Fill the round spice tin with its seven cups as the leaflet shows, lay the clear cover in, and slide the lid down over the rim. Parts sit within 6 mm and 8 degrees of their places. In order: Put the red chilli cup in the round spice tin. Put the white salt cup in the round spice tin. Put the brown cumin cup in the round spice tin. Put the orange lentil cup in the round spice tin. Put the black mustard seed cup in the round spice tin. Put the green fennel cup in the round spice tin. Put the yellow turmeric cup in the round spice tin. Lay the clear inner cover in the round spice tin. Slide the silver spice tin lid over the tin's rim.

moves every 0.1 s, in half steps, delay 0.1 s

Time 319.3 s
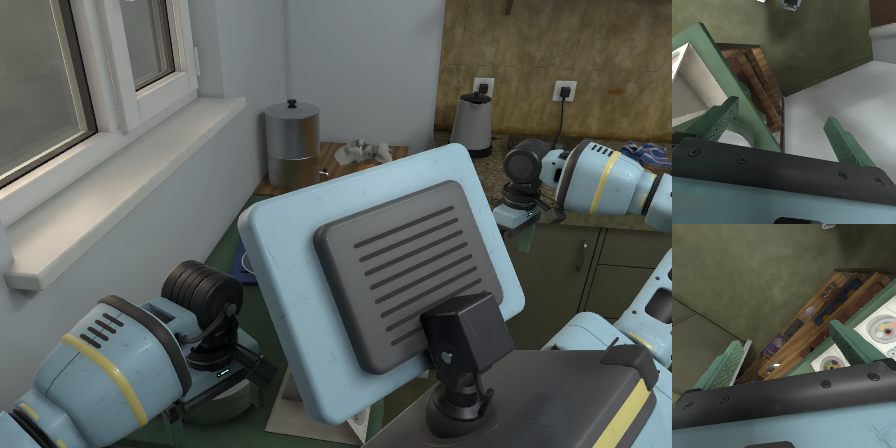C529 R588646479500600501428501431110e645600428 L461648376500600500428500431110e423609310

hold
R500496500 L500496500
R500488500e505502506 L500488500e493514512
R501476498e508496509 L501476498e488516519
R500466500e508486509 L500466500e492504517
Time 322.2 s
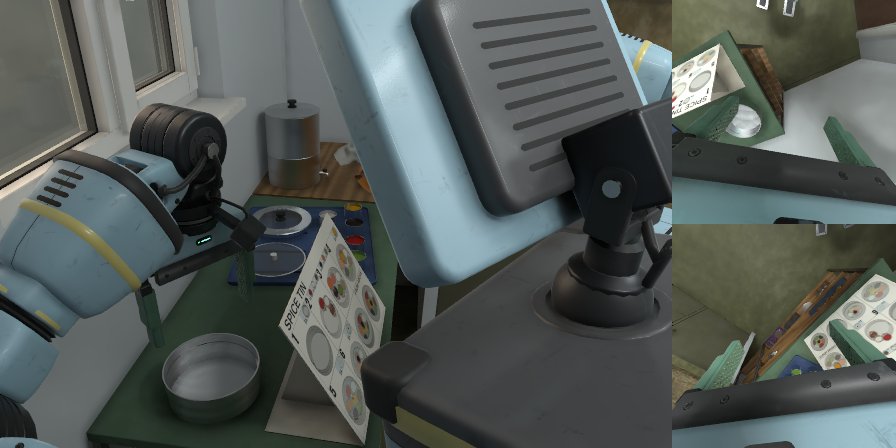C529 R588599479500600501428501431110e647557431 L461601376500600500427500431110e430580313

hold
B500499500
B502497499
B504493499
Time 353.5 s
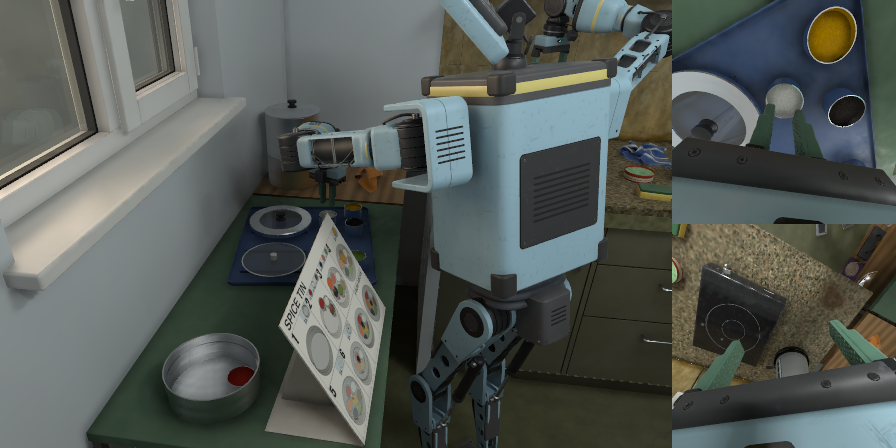C529 R667599677501600500413501451110e712556616 L493689632500600500580500440024e476617558

hold
L500518500500500500492
L500536500
L502540500
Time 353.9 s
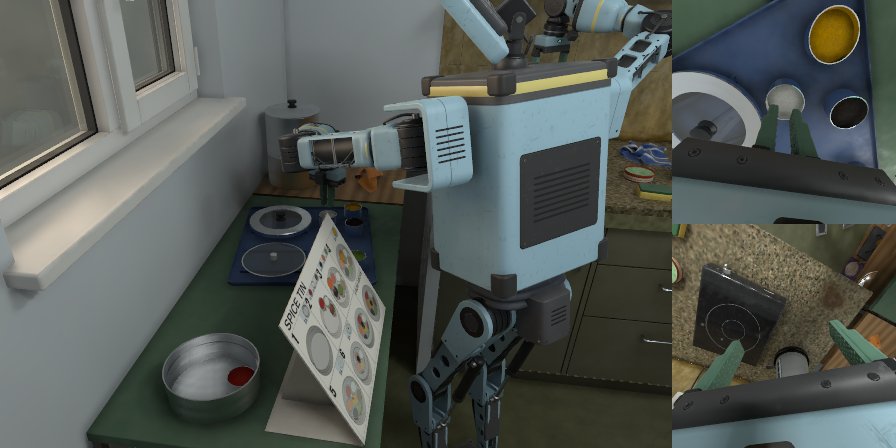C529 R667599677501600500413501451110e712556616 L493692632500600500580500440016e476618558

L502534500
L500528500
L498522498e505504503
L500514500
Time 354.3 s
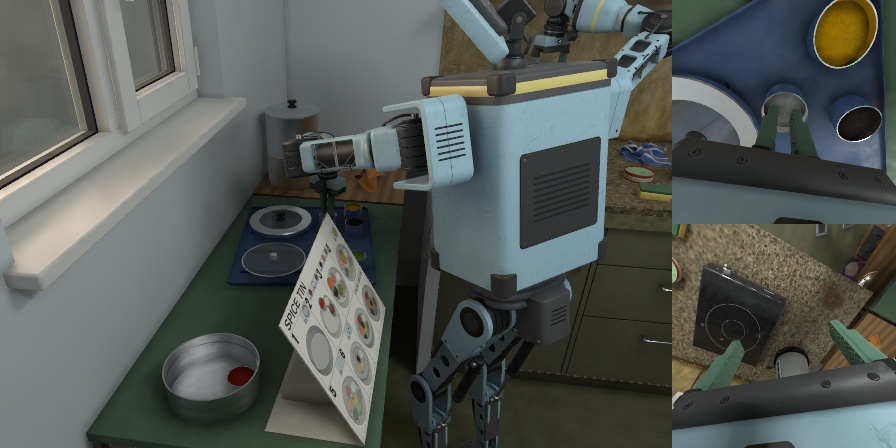C529 R667599677501600500413501451110e712556616 L493699632500600500580500440016e478621559

L500504500
hold
hold
L500500500500502500526
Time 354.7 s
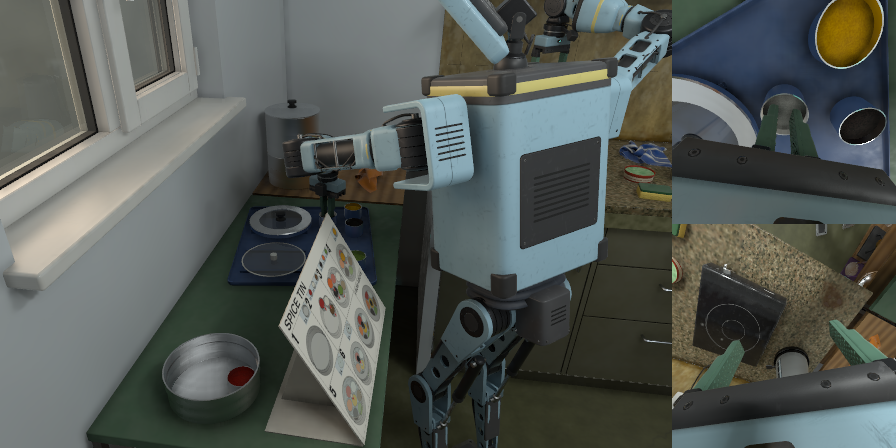C529 R667599677501600500413501451110e712556616 L493700632500600500580500440016e479621559

L502500500
L502500500500502500500
hold
L500498500500502500500
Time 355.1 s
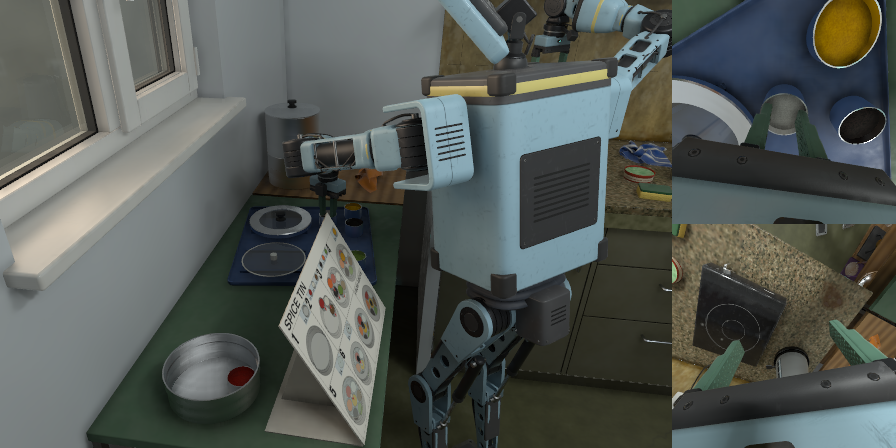C529 R667599677501600500413501451110e712556616 L494700632500600500579500439031e479621559

L500494500
L500472500
L500448498
L495422487
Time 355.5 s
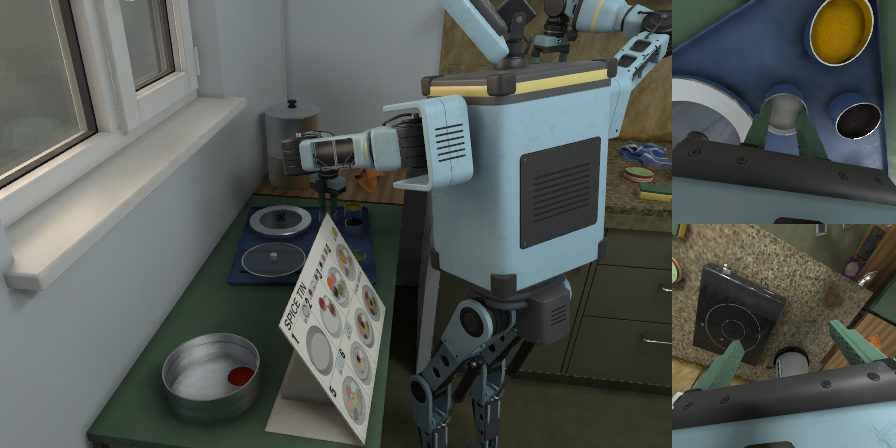C529 R667599677501600500413501451110e712556616 L494696632500600500579500438032e478620559

L491414467
L482430438
L476456411
L471480396
